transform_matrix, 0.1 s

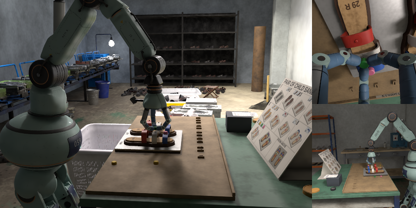R 440 -75 944, 1 0 -100, 70 71 0, 13, tips 0 -15 131, 13 7 131, -12 7 131. Base. Camera 593 -1249 1299, -12 97 -21, 99 12 -1
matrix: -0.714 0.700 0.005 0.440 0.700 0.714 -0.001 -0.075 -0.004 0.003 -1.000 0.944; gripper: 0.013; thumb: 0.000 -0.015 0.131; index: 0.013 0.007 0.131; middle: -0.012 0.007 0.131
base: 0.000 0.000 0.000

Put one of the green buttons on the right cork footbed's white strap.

matrix: -0.715 0.699 0.005 0.440 0.699 0.715 0.000 -0.075 -0.004 0.003 -1.000 0.943; gripper: 0.000; thumb: 0.000 -0.012 0.129; index: 0.007 0.004 0.127; middle: -0.007 0.005 0.129
